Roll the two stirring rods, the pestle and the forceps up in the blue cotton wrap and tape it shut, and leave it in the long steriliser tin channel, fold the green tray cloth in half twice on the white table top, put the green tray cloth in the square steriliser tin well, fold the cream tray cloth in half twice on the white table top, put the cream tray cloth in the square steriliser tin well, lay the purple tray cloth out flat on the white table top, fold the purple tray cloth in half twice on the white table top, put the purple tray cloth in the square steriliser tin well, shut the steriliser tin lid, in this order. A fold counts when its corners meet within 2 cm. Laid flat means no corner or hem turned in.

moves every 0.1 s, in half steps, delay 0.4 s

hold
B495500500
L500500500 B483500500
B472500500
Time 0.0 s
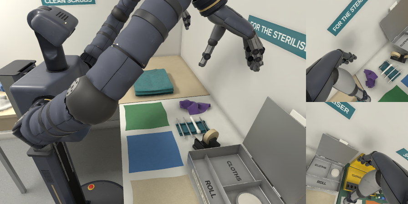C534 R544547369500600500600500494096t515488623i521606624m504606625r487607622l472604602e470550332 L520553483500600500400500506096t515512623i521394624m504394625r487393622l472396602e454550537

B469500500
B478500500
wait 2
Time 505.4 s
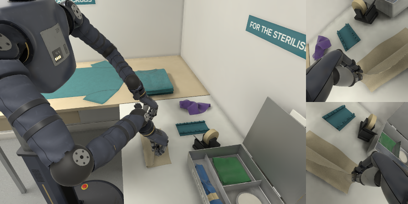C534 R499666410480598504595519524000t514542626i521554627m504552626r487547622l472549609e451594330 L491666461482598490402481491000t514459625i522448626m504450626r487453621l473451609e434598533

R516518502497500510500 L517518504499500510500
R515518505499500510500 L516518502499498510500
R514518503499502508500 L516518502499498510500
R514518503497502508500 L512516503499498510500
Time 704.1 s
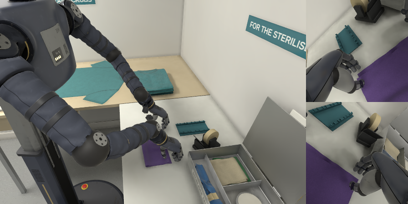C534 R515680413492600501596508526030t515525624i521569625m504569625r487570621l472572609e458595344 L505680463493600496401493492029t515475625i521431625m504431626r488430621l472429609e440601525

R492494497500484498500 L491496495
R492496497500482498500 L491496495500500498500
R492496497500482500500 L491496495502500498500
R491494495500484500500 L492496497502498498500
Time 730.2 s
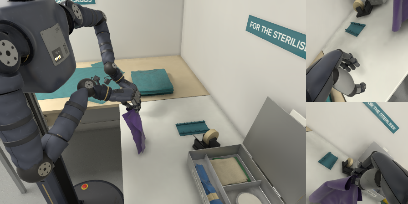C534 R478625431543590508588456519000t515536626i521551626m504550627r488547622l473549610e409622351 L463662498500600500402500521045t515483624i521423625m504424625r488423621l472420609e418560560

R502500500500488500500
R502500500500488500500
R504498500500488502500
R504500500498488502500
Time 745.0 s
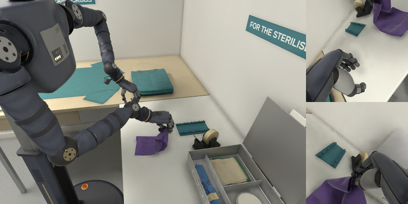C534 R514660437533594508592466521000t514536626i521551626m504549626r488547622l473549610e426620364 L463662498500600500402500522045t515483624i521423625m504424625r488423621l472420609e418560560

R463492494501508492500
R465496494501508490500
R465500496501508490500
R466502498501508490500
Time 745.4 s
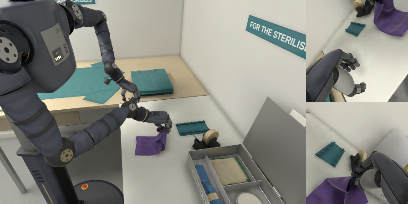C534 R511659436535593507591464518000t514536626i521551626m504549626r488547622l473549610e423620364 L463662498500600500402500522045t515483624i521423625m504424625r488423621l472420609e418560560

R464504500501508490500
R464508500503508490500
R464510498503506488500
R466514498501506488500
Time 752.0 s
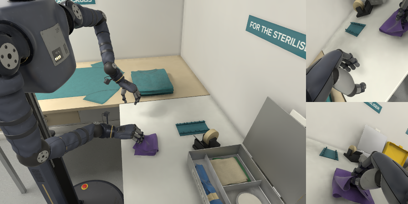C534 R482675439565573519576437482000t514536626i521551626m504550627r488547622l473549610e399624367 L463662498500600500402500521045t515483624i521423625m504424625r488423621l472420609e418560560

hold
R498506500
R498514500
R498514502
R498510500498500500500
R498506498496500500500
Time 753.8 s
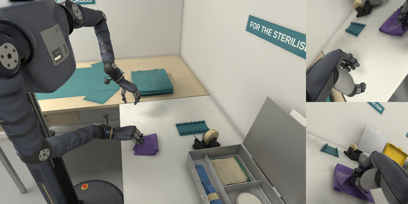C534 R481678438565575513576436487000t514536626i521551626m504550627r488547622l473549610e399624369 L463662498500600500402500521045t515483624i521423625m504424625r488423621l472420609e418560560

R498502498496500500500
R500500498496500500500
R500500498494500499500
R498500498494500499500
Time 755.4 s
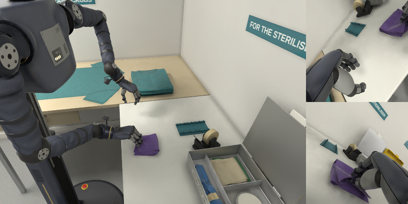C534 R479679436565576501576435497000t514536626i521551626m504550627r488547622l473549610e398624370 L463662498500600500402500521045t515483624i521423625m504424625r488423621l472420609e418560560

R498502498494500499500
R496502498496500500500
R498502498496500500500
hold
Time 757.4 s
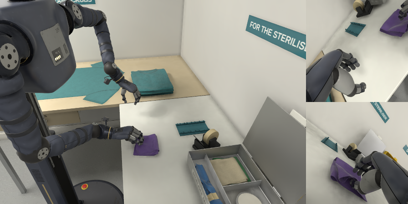C534 R478679435566575496575434501018t515530624i521564625m504563625r487564622l472565610e398624370 L463662498500600500402500521045t515483624i521423625m504424625r488423621l472420609e418560560

R484498500
R482500500502500500500
R482500500
R482500498
R482500498
R482496500502500502500e495500488
R482492498502500504500
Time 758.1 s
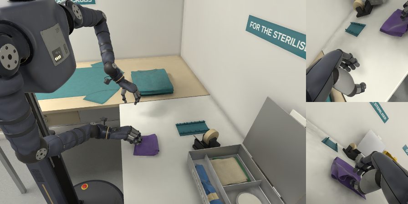C534 R476679435566575496575434501018t515530624i521564625m504563625r487564622l472565610e396624370 L463662498500600500402500522045t515483624i521423625m504424625r488423621l472420609e418560560

R483488496503498506500
R488486497503498508500
R494482497501498510500
R500480496501498512500
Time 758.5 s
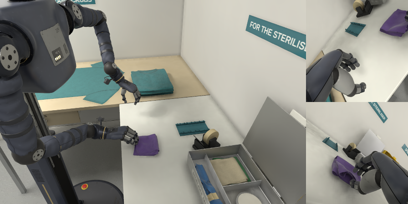C534 R472679435565576497576435500018t515530624i521564625m504563625r487564622l472565610e394624368 L463662498500600500402500522045t515483624i521423625m504424625r488423621l472420609e418560560

R502480496501498514500
R504480496499496512500
R503478494499496512500
R504480496499498512500
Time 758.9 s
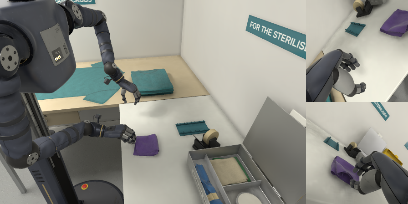C534 R469676434561580499580439500018t515530624i521564625m504563625r487564622l472565610e391623365 L463662498500600500402500522045t515483624i521423625m504424625r488423621l472420609e418560560

R504482496499498510500
R502486498501498508500
hold
R502496500
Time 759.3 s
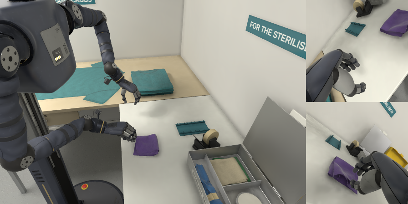C534 R469671434552585501585448502018t515530624i521564625m504563625r487564622l472565610e389623361 L463662498500600500402500521045t515483624i521423625m504424625r488423621l472420609e418560560

R500498500500500500500
hold
Rt500496500i500504500m500505500r500504500l500505500
R502502498500500504500t500488500i500512500m500512500r500510500l501511500
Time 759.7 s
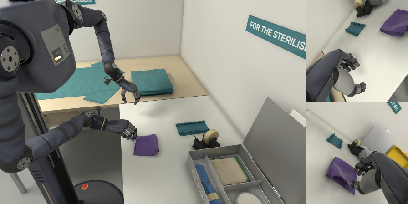C534 R469669433547588501588453503018t515530624i521564625m504563625r487564622l472565610e388623360 L463662498500600500402500521045t515483624i521423625m504424625r488423621l472420609e418560560

R502502496499500510500r500511500l501511500
R503502494499500512500l500508499
R501504494499502512500
R503504494499502512500
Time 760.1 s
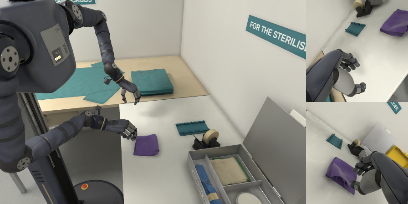C534 R469669433547588501588453503022t515528624i521566625m504566625r487566622l472568610e388623360 L463662498500600500402500521045t515483624i521423625m504424625r488423621l472420609e418560560

R504502496499500512500
R502502496499500512500
R501504494499502512500
R503504494499502512500
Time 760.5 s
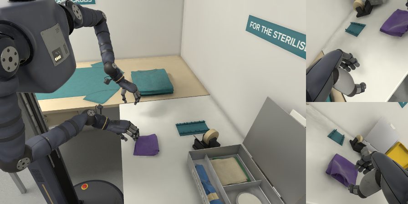C534 R469670432538592501592462503042t515518624i521575625m504575625r487575622l473578609e388623361 L463662498500600500402500522045t515483624i521423625m504424625r488423621l472420609e418560560

R503502494499500512500
R501502494501500512500
R501504494501502512500
R503504494499502512500
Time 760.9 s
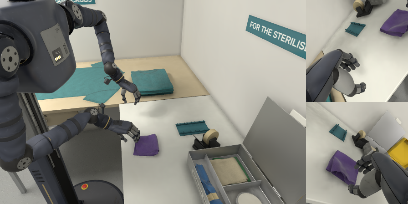C534 R470670431530596500596470502042t515518624i521576625m504575625r487576622l472578609e388623361 L463662498500600500402500521045t515483624i521423625m504424625r488423621l472420609e418560560

R504504496499500512500
R502504496499500514500
R501502494499502514500
R503502494499502512500
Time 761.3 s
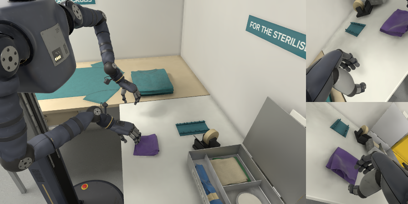C534 R470671429521598500598479501042t515518624i521576625m504575625r487576622l472578609e390623362 L463662498500600500402500521045t515483624i521423625m504424625r488423621l472420609e418560560

R504504496499500512500
R504504496499500512500
R501504494499500512500
R501506494501500512500
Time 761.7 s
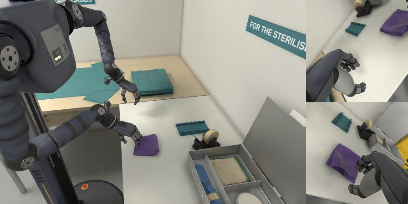C534 R470672428510599500599490501042t515518624i521576625m504575625r487576622l472578609e391623363 L463662498500600500402500521045t515483624i521423625m504424625r488423621l472420609e418560560

R503508494501502512500
R503516494
R502526498
R502530498
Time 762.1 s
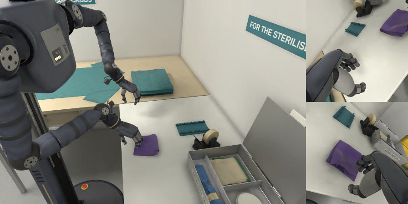C534 R470673427501600500600499501042t515518624i521576625m504575625r487576622l472578609e394624364 L463662498500600500402500521045t515483624i521423625m504424625r488423621l472420609e418560560

R502526498500500500500
R500522496
R498518498
R498514498
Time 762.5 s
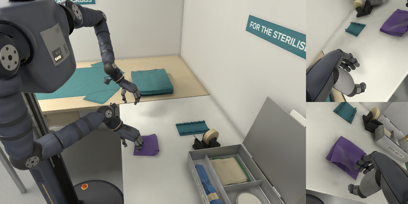C534 R471678426497600500600503500042t515518624i521576625m504575625r487576622l472578609e395624364 L463662498500600500402500521045t515483624i521423625m504424625r488423621l472420609e418560560

R498512498
hold
hold
hold
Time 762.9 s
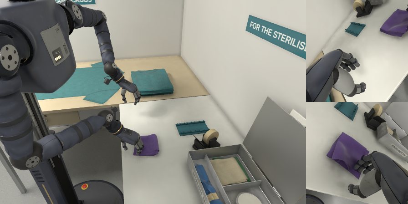C534 R471682426497600500600503500042t515518624i521576625m504575625r487576622l472578609e395624364 L463662498500600500402500521045t515483624i521423625m504424625r488423621l472420609e418560560

R496502498i500499501
R494502499500498502500
R492502499
R492504497498498500500
R494504499
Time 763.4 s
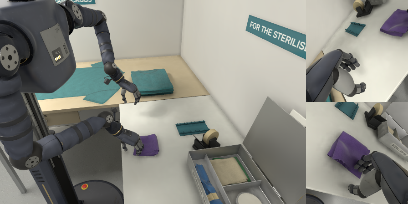C534 R470683425497600500600503500042t515518624i521576625m504575625r487576622l472578609e395624364 L463662498500600500402500521045t515483624i521423625m504424625r488423621l472420609e418560560

hold
Ri500499499
hold
hold
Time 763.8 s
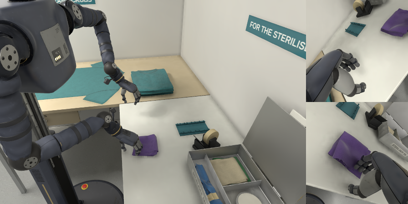C534 R469683425497600499600503501042t515518624i521576626m504575625r487576622l472578609e394624363 L463662498500600500402500521045t515483624i521423625m504424625r488423621l472420609e418560560

R498502498m500501500
R498502498500498502500
R496504498
R494504497500498500500
R492504497500496500500
R494504497500494502500i500498501
R494504497500494502500e507500485
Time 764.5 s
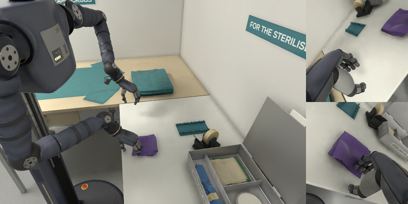C534 R469683425497600499600503502043t515518624i521575625m504576625r487576622l472578609e394624363 L463662498500600500402500522045t515483624i521423625m504424625r488423621l472420609e418560560

R494504497500494502500
R495504494m500500501
R495506494500496502500
R494506497498494502500i499499499
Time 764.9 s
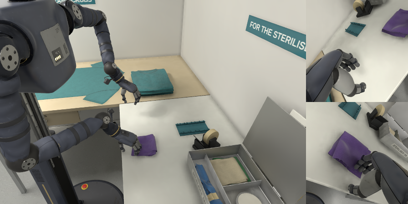C534 R468683425497600499600503505043t515518624i521576625m504576625r487576622l472578609e393623361 L463662498500600500402500522045t515483624i521423625m504424625r488423621l472420609e418560560

R493506495498494502500
R493506495500494502500
R493504495500494502500
R493504495i500499500
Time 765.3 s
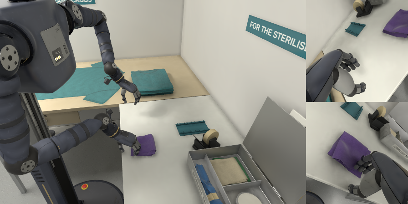C534 R467683424497600500600503508042t515518624i521575626m504576626r487576622l472578609e394623359 L463662498500600500402500521045t515483624i521423625m504424625r488423621l472420609e418560560

R494504497500496500500m500500499
R494504497500494500500
R494504497500494502500
R496504496500494502500i501499500
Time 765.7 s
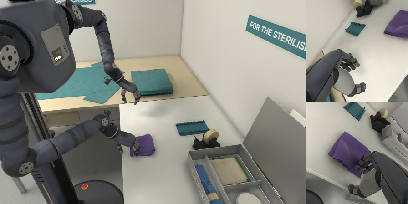C534 R466683423497600499599503513042t515518624i520575625m504576626r487576622l472578609e394623357 L463662498500600500402500521045t515483624i521423625m504424625r488423621l472420609e418560560

R495504494498494502500
R495504494498494502500i501500501m500500501
R494504497500496502500
R494504497500496502500
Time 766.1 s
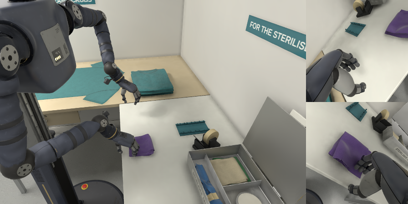C534 R465683423497600499599503516042t515518624i520575625m504575625r487576622l472578609e394623355 L463662498500600500402500521045t515483624i521423625m504424625r488423621l472420609e418560560

R494506497500494502500i500499500
R496506496
hold
hold
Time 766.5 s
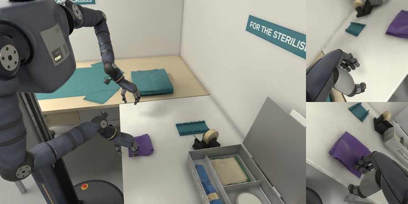C534 R464683422497600499598503520043t515518624i521576626m504575625r487576622l472578609e394622353 L463662498500600500402500521045t515483624i521423625m504424625r488423621l472420609e418560560

R498498498i500498500
R498490500
R502480504498502500500
R507472509i500500499
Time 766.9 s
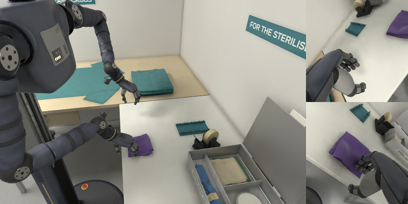C534 R464683422497600499597503523043t515518624i521576626m504575626r487576622l472578609e394622351 L463662498500600500402500521045t515483624i521423625m504424625r488423621l472420609e418560560

R507472511500502500500i500501500
R507476511
R505486506
hold
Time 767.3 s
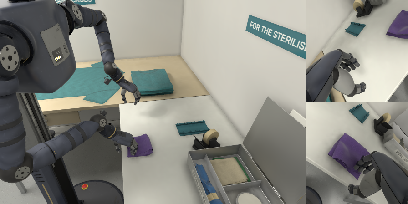C534 R464680422497600498598504522042t515518624i521574626m504575626r487576622l472578609e394622352 L463662498500600500402500522045t515483624i521423625m504424625r488423621l472420609e418560560

hold
R500500500
hold
hold
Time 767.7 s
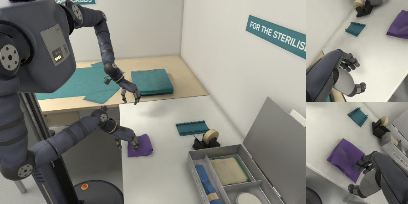C534 R465676424496600499598504521042t515518624i521575626m504575626r487576622l472578609e395623354 L463662498500600500402500521045t515483624i521423625m504424625r488423621l472420609e418560560

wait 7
R504508504
R511518505
R513522507
R511520507
R506518503
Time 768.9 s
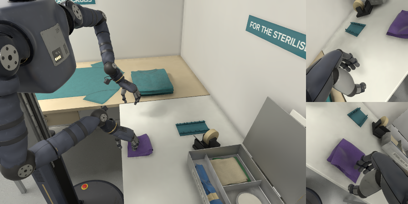C534 R465676424497600499598504521042t515518624i521575626m504575626r487576622l472578609e395623354 L463662498500600500402500521045t515483624i521423625m504424625r488423621l472420609e418560560

R504516502
R502514502e508500499
R502512502
hold
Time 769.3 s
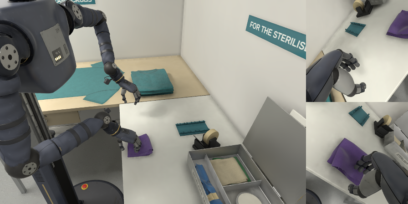C534 R467681426496600498598504521042t515518624i521575626m504575626r487576622l472578609e397623356 L463662498500600500402500521045t515483624i521423625m504424625r488423621l472420609e418560560

Rm500501500
R498504498i500502500
Rm500502500
hold
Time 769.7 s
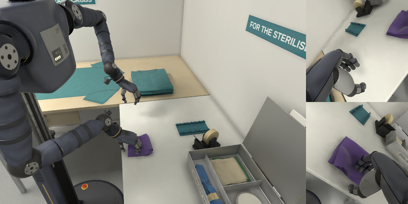C534 R468683426497600499598503521041t515518624i521574626m504574625r487576622l472578609e398623356 L463662498500600500402500522045t515483624i521423625m504424625r488423621l472420609e418560560

hold
R492504497i499502500
R481504496
R477504494m500501501
R475502495
R475504495
R475504495i500499500
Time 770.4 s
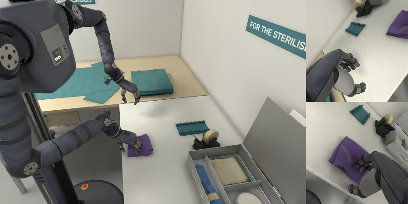C534 R467683426497600499598503521043t515518624i521576625m504576625r487576622l472578609e397623356 L463662498500600500402500522045t515483624i521423625m504424625r488423621l472420609e418560560

R475504495i501498500m500499500
R475504495
R475504495
R475504495i500498500
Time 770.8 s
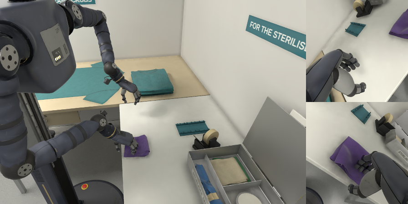C534 R462683425497600499598503521044t515518624i520577625m504577625r487576622l472578609e394623355 L463662498500600500402500522045t515483624i521423625m504424625r488423621l472420609e418560560

R475504495
R477504494m500499500
R485502495
hold
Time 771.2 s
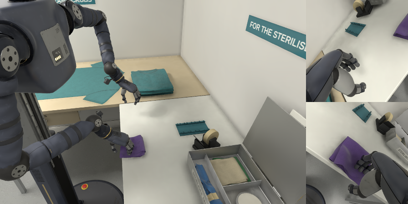C534 R458683424497600499598503521043t515518624i521576625m504576625r487576622l472578609e390622353 L463662498500600500402500521045t515483624i521423625m504424625r488423621l472420609e418560560

hold
hold
R498496500500502500500t500496500i500504500m500505501r500504500l500504500
R498490500502502496500i500505500m500506501
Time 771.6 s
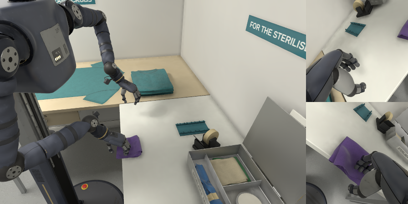C534 R454683423497600499598503521042t515518624i521575625m504575625r487576622l472578609e387622352 L463662498500600500402500521045t515483624i521423625m504424625r488423621l472420609e418560560

R498492502503500490500
R496500504503498486500m500501500
R494506505504498483500m500499499
R494506505504500481500e485494493
R494508505504500481500
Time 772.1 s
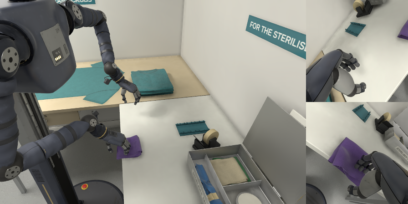C534 R454682424499600499598501520049t515515624i521579625m504580626r487579622l472582609e386621352 L463662498500600500402500521045t515483624i521423625m504424625r488423621l472420609e418560560

R496508504504498481500 L500500500
R496508504504498483500
R495506507504500483500
R495506507504500481500
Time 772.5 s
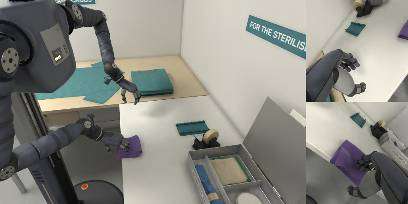C534 R454683425513599502597487521050t515514624i521580625m504579625r487579622l472582609e383620351 L463662498500600500402500521045t515483624i521423625m504424625r488423621l472420609e418560560

R494508505504498481500
R496508502504500483500
R498506500504500483500
R498506500504500481500
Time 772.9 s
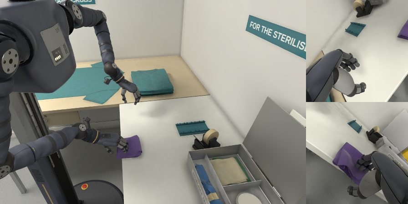C534 R453685426526597505594474521050t515514624i521580625m504579625r487579622l472582609e379620351 L463662498500600500402500522045t515483624i521423625m504424625r488423621l472420609e418560560

R496508500504500481500
R498506500504500483500
R498506498504500483500
R498508498504500483500
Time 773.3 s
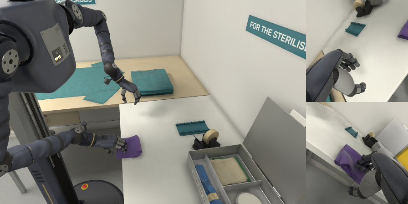C534 R453686427538592508590461521050t515514624i521580625m504579625r487579622l472582609e377619352 L463662498500600500402500521045t515483624i521423625m504424625r488423621l472420609e418560560

R498508498504500481500
R498506500504500481500
R500506500504500483500
R510504503503500488500
